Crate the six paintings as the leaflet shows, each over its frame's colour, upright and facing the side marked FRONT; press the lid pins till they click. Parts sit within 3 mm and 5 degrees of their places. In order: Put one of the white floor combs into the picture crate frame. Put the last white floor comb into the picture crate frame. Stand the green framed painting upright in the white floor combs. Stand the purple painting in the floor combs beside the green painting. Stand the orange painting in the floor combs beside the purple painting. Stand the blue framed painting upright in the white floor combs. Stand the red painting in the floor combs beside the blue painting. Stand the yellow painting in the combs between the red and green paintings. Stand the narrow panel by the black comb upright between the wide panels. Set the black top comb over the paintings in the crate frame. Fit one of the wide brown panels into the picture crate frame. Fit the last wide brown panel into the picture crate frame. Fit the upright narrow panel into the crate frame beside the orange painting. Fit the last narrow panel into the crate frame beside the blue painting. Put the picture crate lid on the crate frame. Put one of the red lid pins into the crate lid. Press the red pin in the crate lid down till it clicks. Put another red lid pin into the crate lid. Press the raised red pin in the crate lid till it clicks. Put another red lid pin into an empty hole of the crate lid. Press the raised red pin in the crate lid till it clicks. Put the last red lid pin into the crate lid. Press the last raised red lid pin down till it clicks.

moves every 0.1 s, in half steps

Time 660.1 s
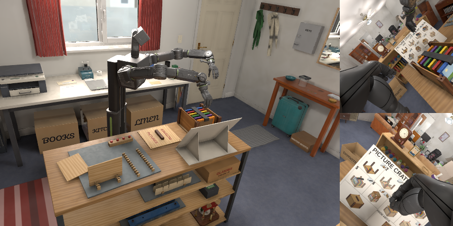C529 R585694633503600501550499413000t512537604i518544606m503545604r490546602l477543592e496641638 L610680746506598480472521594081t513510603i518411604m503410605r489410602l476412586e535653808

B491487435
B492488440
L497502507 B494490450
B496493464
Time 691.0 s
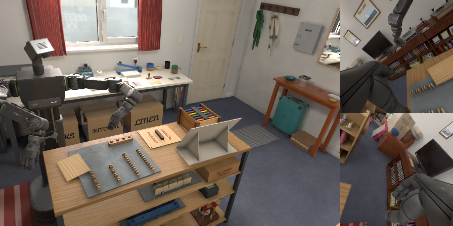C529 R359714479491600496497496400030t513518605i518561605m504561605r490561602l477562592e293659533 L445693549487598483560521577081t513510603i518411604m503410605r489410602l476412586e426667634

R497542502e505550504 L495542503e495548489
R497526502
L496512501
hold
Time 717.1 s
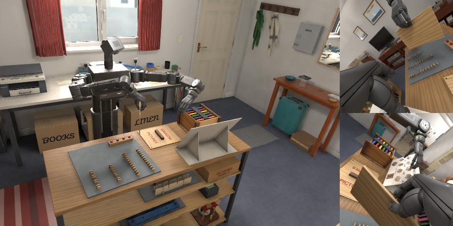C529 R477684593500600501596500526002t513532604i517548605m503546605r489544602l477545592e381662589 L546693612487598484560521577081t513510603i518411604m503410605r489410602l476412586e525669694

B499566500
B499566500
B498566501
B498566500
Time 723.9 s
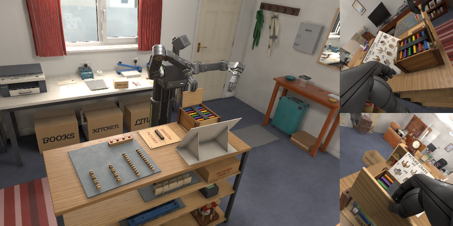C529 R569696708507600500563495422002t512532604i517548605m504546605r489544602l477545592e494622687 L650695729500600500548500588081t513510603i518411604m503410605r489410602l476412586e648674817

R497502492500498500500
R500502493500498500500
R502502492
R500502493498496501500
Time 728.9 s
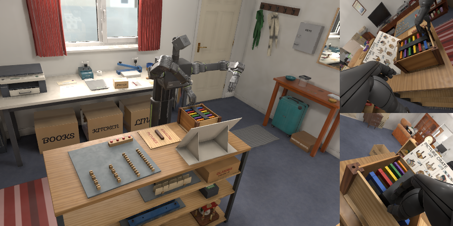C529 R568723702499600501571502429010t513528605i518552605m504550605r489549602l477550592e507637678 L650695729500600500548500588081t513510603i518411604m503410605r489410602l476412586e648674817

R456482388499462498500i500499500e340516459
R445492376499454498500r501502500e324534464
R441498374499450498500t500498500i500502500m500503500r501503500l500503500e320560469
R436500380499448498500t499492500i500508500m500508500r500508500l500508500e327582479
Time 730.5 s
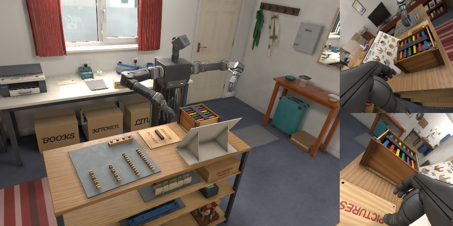C529 R520731644500600500595500531043t513511605i518567605m504568605r489568602l477569592e440672676 L649695729500600500548500588081t513510603i518411604m503410605r489410602l476412586e648674818

R409592474500456500500
R428604480500464500500
R447608489498474501500
R468596495
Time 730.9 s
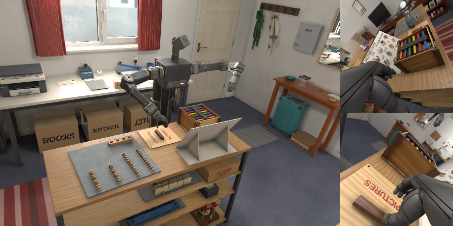C529 R509747641500600501588499548043t513511605i518567605m504568605r489568602l477569592e441678675 L649695729500600500548500588081t513510603i518411604m503410605r489410602l476412586e648674817

R483578499
R493550500
hold
hold
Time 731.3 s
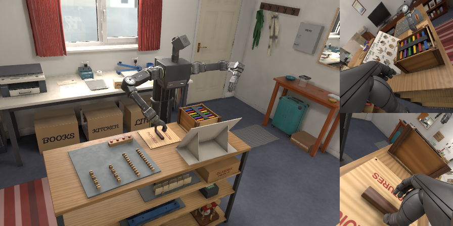C529 R508755640500600500587500550043t513511605i518567605m504568605r489568602l477569592e443681674 L649695729500600500548500588081t513510603i518411604m503410605r489410602l476412586e648674817

hold
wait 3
R501500502e502494499
R502500503e506492494
hold
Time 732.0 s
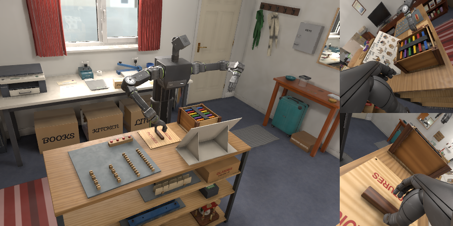C529 R508755640500600500587500550043t513511605i518567605m504568605r489568602l477569592e443681674 L649695729500600500548500588081t513510603i518411604m503410605r489410602l476412586e648674817

R501502502
hold
hold
hold
R499512503
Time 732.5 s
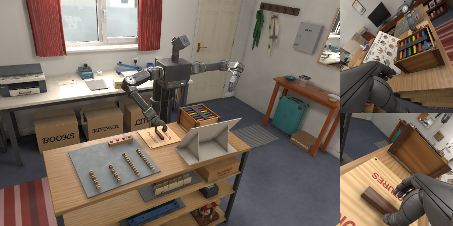C529 R508755640500600500587500550043t513511605i518567605m504568605r489568602l477569592e443680674 L649695729500600500548500588081t513510603i518411604m503410605r489410602l476412586e648674817

R499522503
R499532503501498497500
R499538503
R499536503
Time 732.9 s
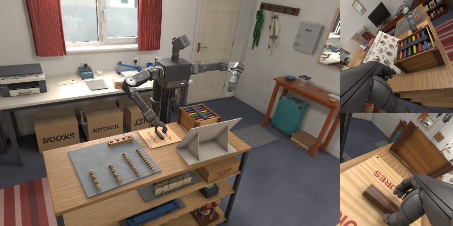C529 R508759641500600500586500550043t513511605i518567605m504568605r489568602l477569592e444682673 L649695729500600500548500588081t513510603i518411604m503410605r489410602l476412586e648674817

R498530501
hold
R498510501
hold
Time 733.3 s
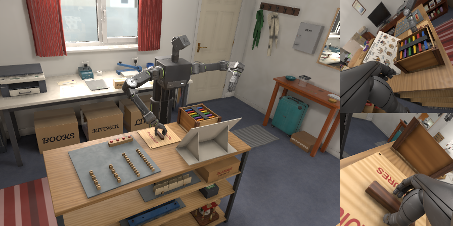C529 R508763641501600500586499551043t513511605i518567605m504568605r489568602l477569592e445683673 L649695729500600500548500588081t513510603i518411604m503410605r489410602l476412586e648674817

Rt500504500i500497500m500497500r500497500l500498500
Rt500506500i500495500m500495500r500495500l500496500
Rt500506500
Rt500505500i500495500m500495500r500495500l500496500
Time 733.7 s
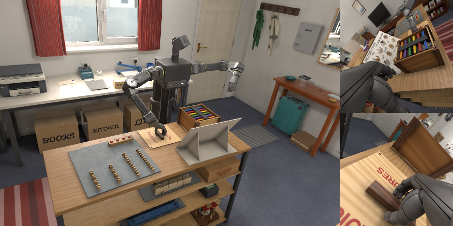C529 R508763641501600500586499551035t513516605i518563605m504564605r489564602l477566592e445684673 L649695729500600500548500588081t513510603i518411604m503410605r489410602l476412586e648674817

Rt500504500i500495500m500495500r500495500l500496500
Rt500504500i500495500r500495500l500496500
Rt500504500i500495500m500495500r500495500l500496500
Rt500504500i500495500m499495500r500495500l500496500
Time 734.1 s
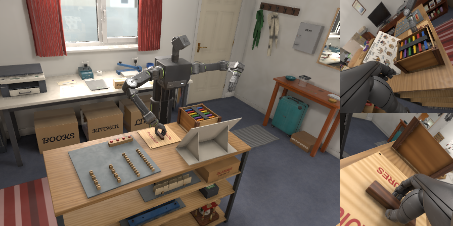C529 R508763641501600500586499551025t513521605i518558605m504559605r489559602l477561592e445684673 L649695729500600500548500588081t513510603i518411604m503410605r489410602l476412586e648674817

Rt500505500i500495500r500495500l500496500
Rt499500500i500495500m500495500r500495500l500496500
Ri500497500m500495500r500495500l500495500
Ri500500499m500497500r501500500l500495500
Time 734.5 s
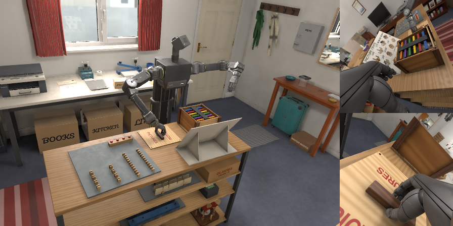C529 R508763641501600500586499551020t513521605i518553606m503553606r489553602l477556592e445684673 L649695729500600500548500588081t513510603i518411604m503410605r489410602l476412586e648674817

Rt501511497i500496498m500500499r500499500l500493500
Rt502520495i499493498m500499499r500499499
Rt502525492i499489497m500497498r500497499
Rt502523492m500495498
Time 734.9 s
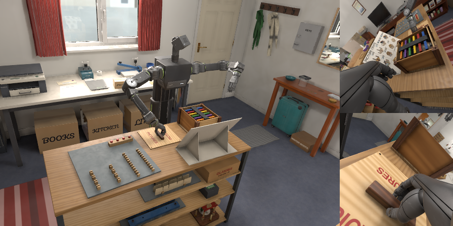C529 R508763641501600500586499551017t513523605i517553605m503553605r489553602l477552592e445684673 L649695729500600500548500588081t513510603i518411604m503410605r489410602l476412586e648674817

R501502502l500497499
hold
Ri500489496
hold
hold
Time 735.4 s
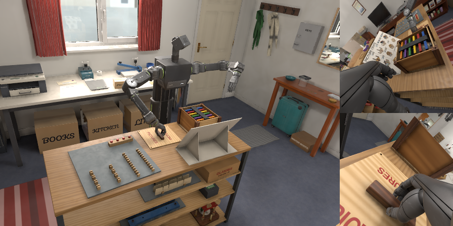C529 R508763641501600500586499551017t513524605i518553605m503553605r489553602l477550592e445684673 L649695729500600500548500588081t513510603i518411604m503410605r489410602l476412586e648674817

R498486501
R498466501
R498434501
R499406503e474462515
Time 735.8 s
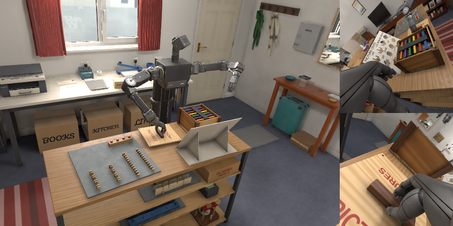C529 R508757640501600500586499551017t514524604i518554605m503553605r490553602l477549591e444682673 L649695729500600500548500588081t513510603i518411604m503410605r489410602l476412586e648674817

R499378503t500521493i499487496r500497499l501500500e473456520
R501362502e474452519
R501354502
R502352503500502500500
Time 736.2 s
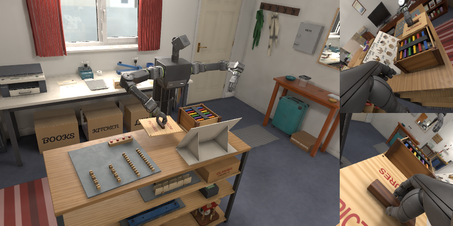C529 R508736640501600500586499550017t514524605i517554606m503553605r489552602l478549591e439676677 L649695729500600500548500588081t513510603i518411604m503410605r489410602l476412586e648674818

R510366508501506502500
R523388516501514502500
R542424525500526500500t499520493m501495498l499501500
R561454534500536500500
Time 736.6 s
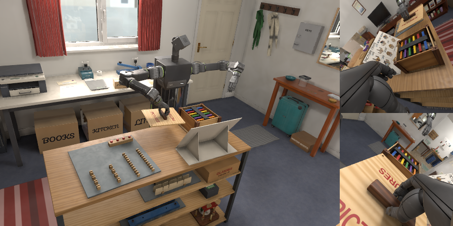C529 R513719643500600500591500542017t514524605i517554605m503553605r489552602l477550591e437672679 L649695729500600500548500588081t513510603i518411604m503410605r489410602l476412586e648674818

R575478542500542500500e504482499
R583490546499546498500e509478496
R586498547501548497500
R587500549501550497500
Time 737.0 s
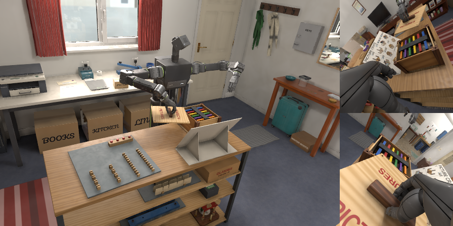C529 R526717649500600500598500518017t513524605i517554605m504553605r489552602l477550592e438669678 L649695729500600500548500588081t513510603i518411604m503410605r489410602l476412586e648674817

R588500550501550497500
R588500550501550497500
R588498550499550498500
R588500550499550498500
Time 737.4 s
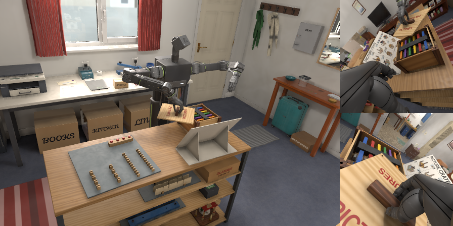C529 R540717656499600500600501491017t513524605i517554606m504553605r489552602l477550592e444665675 L649695729500600500548500588081t513510603i518411604m503410605r489410602l476412586e648674817

R587498549498550497500e578444473
R588500550499550496500
R587500549501552497500t498520493
R587500549501552497500
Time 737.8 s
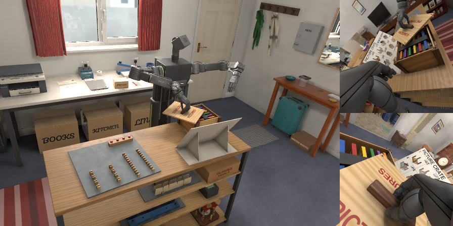C529 R554717664499600500593500464017t513524605i517554605m504553605r489553602l477551592e457657670 L649695729500600500548500588081t513510603i518411604m503410605r489410602l476412586e648674818

R587500549499552498500
R588500547499550498500
R588500550499550498500e635470491
R587500549499550498500e640472502
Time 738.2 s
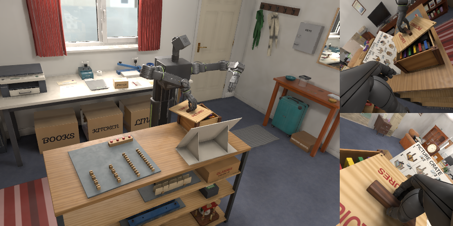C529 R568718671499600499580500439017t513524605i517553605m504553605r489553602l477551592e477652667 L650695729500600500548500588081t513510603i518411604m503410605r489410602l476412586e648674818

R587498549498552497500e642474512
R584500548498550497500e637482520
R573506543501544497500e623488525
R560514537501536497500e605486529
